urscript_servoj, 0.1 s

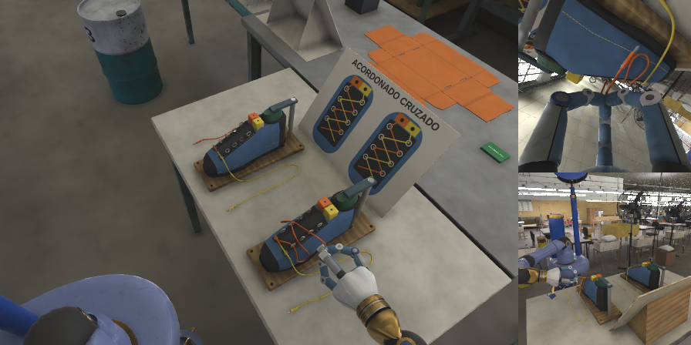R joints 66 102 105 72 -33 84 -170, 574 -64 145, 9 96 -26, -100 9 -4, 0, tips 0 -6 134, 7 6 134, -7 5 133. Torso joints 461. Base. Camera 279 -277 856, 31 53 -79, 86 -50 0
servoj([1.1476, 1.7749, 1.8343, 1.2553, -0.5679, 1.4721, -2.9727])
rq_move(255)
set_thumb([0.000, -0.006, 0.134])
set_index([0.007, 0.006, 0.134])
set_middle([-0.007, 0.005, 0.133])
set_torso([0.461])
set_base([0.000, 0.000, 0.0000])

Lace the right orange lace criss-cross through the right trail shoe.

servoj([1.1781, 1.6549, 1.8541, 1.2886, -0.5552, 1.4695, -2.7747])
set_thumb([0.000, 0.002, 0.129])
set_index([-0.001, -0.001, 0.126])
set_middle([0.001, -0.001, 0.126])
set_torso([0.460])
set_base([0.000, 0.000, 0.0001])
